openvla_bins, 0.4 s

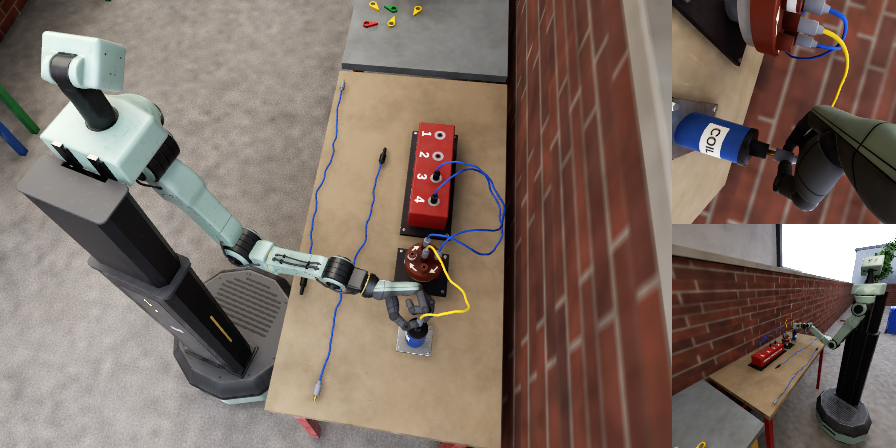R 227 266 1347, 50 86 -8, 87 -49 9, 2, tips 21 41 127, 24 71 130, 8 54 76, -14 52 67. Base. Camera 2345, -6 -48 -88

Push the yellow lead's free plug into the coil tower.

127 132 133 128 128 128 0 128 128 128 128 128 128 128 128 128 128 128 128 128 128 128
